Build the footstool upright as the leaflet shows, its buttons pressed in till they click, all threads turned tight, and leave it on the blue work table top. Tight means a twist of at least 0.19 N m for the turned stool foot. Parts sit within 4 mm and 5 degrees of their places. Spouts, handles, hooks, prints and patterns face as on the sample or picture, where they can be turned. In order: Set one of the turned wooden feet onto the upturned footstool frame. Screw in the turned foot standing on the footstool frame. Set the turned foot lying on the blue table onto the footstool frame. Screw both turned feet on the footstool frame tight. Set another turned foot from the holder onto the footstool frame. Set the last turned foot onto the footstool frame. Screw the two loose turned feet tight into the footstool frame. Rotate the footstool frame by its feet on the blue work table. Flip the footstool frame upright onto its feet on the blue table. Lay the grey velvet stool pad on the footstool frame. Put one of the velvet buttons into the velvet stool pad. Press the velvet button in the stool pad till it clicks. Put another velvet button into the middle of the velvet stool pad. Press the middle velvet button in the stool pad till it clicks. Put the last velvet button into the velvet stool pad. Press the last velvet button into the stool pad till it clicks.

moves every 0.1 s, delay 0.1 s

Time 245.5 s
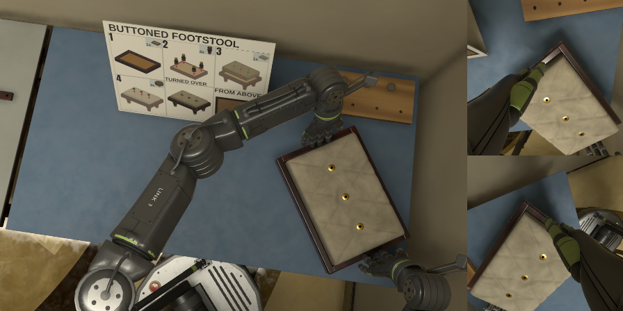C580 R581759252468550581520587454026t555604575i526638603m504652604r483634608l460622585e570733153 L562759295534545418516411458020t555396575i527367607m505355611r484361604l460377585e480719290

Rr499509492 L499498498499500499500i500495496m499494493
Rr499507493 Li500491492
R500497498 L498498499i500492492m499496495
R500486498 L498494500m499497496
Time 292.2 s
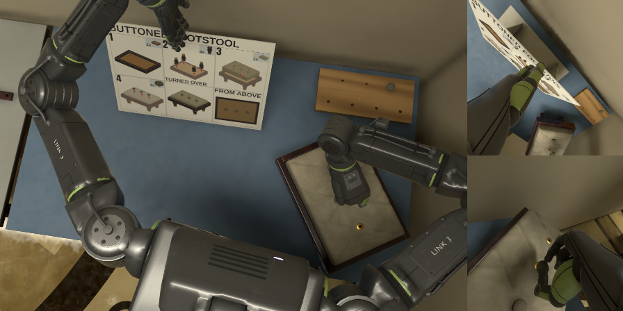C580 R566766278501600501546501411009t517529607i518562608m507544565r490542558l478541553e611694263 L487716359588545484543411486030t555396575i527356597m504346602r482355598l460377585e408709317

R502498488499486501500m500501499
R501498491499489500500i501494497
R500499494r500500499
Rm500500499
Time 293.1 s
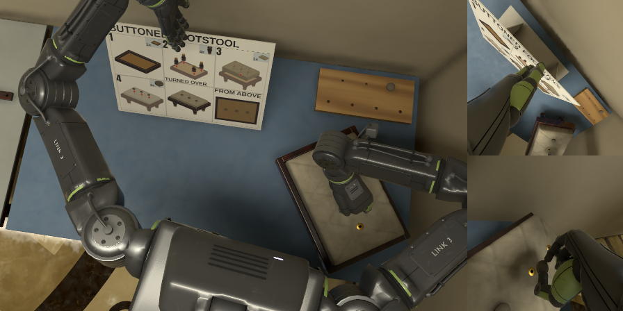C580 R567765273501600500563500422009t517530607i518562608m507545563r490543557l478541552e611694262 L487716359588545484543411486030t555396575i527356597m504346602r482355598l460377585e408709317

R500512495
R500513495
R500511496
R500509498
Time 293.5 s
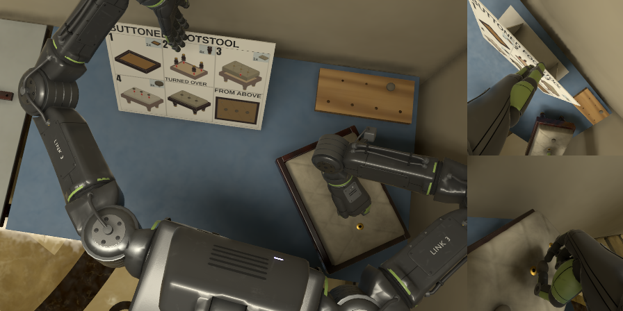C580 R567770272500600500563500422009t517530607i518562608m507545563r490543557l478541552e612696262 L487716359588545484543411486030t555396575i527356597m504346602r482355598l460377585e408709317

R500507499
R500504499
hold
Rt501504499i501496500l501501499
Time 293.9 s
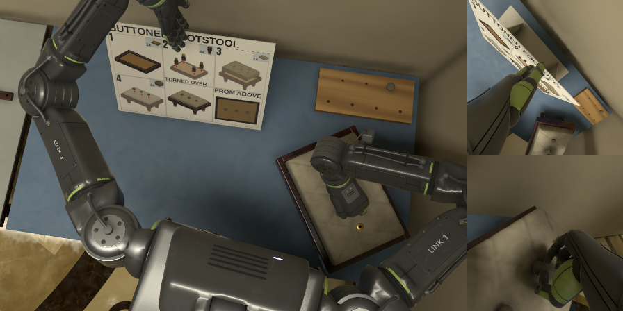C580 R567773272500600500563500422005t517531605i519557606m507545563r490543557l478541552e611698263 L487716359588545484543411486030t555396575i527356597m504346602r482355598l460377585e408709317

Rt501505499i500497500r500501499
Rt501504501i500498502m499499511r500498509l501498508
Rt500503502i500497502
Rt500503502
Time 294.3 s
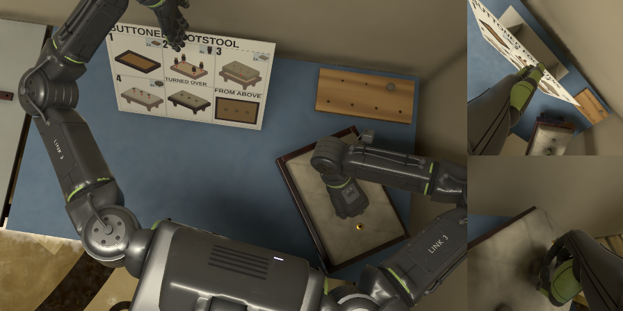C580 R567773272500600500563500422000t518536605i519554607m506543568r490541561l479540555e611699263 L487716359588545484543411486030t555396575i527356597m504346602r482355598l460377585e408709317

Ri500497501m500500503
R500498499t500504500i500498500
R500495499t500505500
R500492500t500493499i499510499
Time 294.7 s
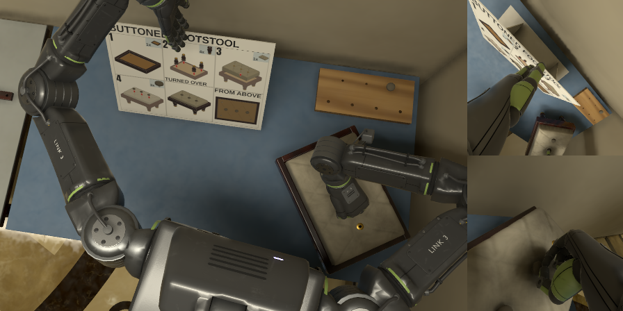C580 R566773272500600500563500422000t518539607i519552609m506543574r490541566l479539559e611698263 L487716359588545484543411486030t555396575i527356597m504346602r482355598l460377585e408709317

R501493502t499487499i498518499
R501495503t499485501
R500497502t500489502
Rt500495500
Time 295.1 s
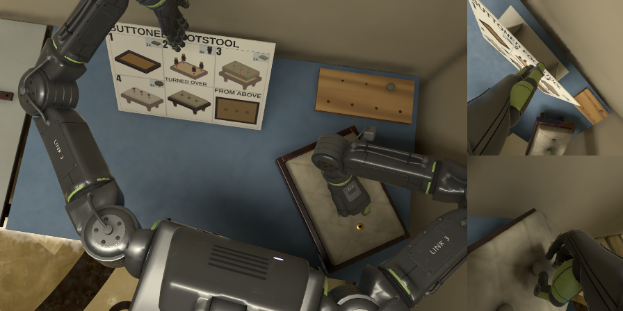C580 R567770273500600500563500422014t517527607i517569608m506543574r490541566l479539559e612697262 L487716359588545484543411486030t555396575i527356597m504346602r482355598l460377585e408709317

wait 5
R500500499
hold
hold
R501500498t500502500i500498500
R501501497t500505500i500495500
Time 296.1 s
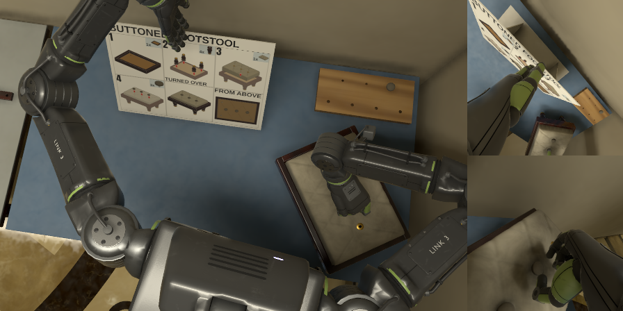C580 R566770273500600500563500422018t517524606i517570608m506543574r490541566l479539559e611697263 L487716359588545484543411486030t555396575i527356597m504346602r482355598l460377585e408709317

R501502497
R501503499i500495500
R501503499i500495500
R500502499t500501500i500495500
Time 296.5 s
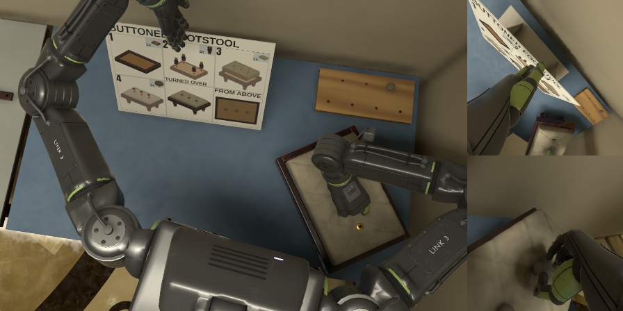C580 R567772272500600500563500422010t517529606i517565608m506543574r490541566l479539559e612698262 L487716359588545484543411486030t555396575i527356597m504346602r482355598l460377585e408709317

R500502499t500502500i500495500
Rt501503500i501495500
R500501499t501504500i501495500
R500501499t500504500i501495500
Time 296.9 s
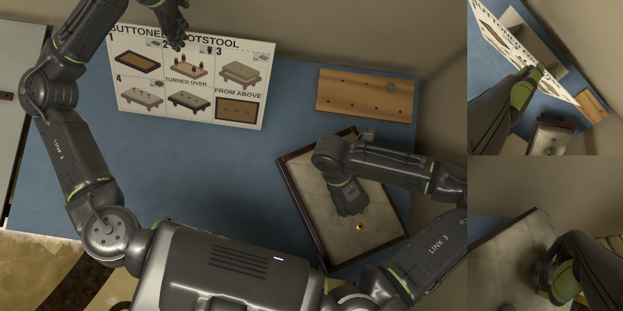C580 R567773273500600500563500422005t518531606i518559608m506543574r490541566l479539559e611698263 L487716359588545484543411486030t555396575i527356597m504346602r482355598l460377585e408709317

R500501498i501495500
R500501498t499503500i500495500
R500502499t500503500i500495500
R500502499t500499499i500499499
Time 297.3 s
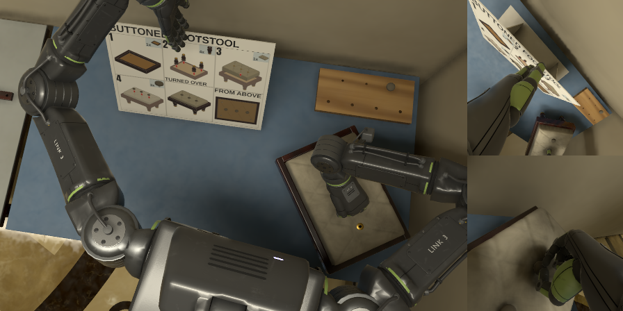C580 R567774272500600500563500422000t517535607i519553608m506543574r490541566l479539559e611699263 L487716359588545484543411486030t555396575i527356597m504346602r482355598l460377585e408709317

Rt501503498i501496498m500500499r500500499l500500499
Rt501506496i501494496m500500497r500500497l500500497
Rt501509496i501492496l501500497
Rm500500497r500500497
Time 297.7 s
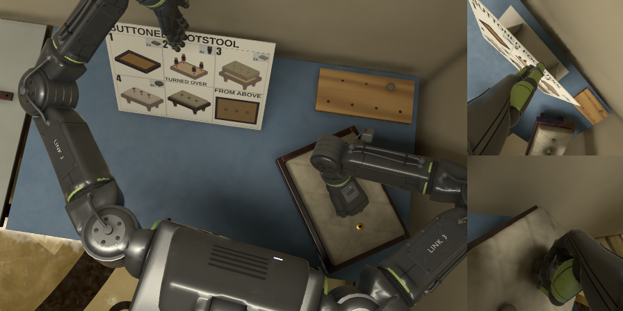C580 R567774272500600500563500422000t518538605i520549606m506543572r490541564l479539558e611699263 L487716359588545484543411486030t555396575i527356597m504346602r482355598l460377585e408709317

Rt501508497i501493497m500500497r500500497l501501498
R501501499t501509496m500500497l500500498
R501503499m500500497r500500497l500500498
R500505499m500500497l500500498
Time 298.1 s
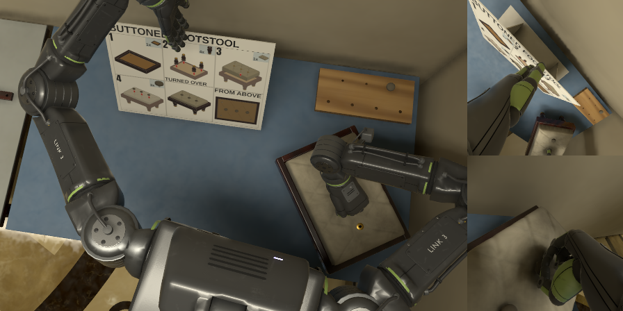C580 R567774273500600500563500422000t517539605i520548606m506543568r490540561l479540555e611699263 L487716359588545484543411486030t555396575i527356597m504346602r482355598l460377585e408709317

R500506499i501494496m500500497r500501497l500501498
R500505498500500500500m500500497l500501498
R500505498r500501498l500501498
Rm500501498r500501498
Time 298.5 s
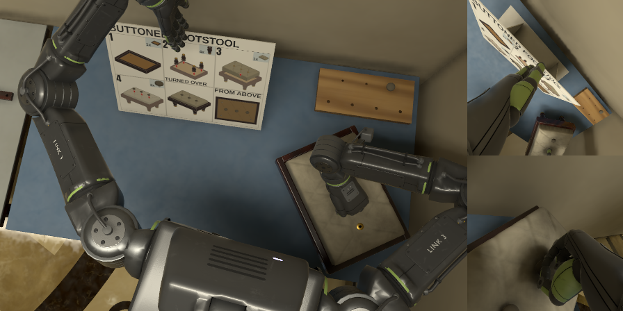C580 R567774273501600500563500422000t517539605i520549606m506543565r490541558l479541552e611700263 L487716359588545484543411486030t555396575i527356597m504346602r482355598l460377585e408709317

Rl500501499
Rm500501499r499501499
Rm500501499r499501499
hold
R501499499500500500500
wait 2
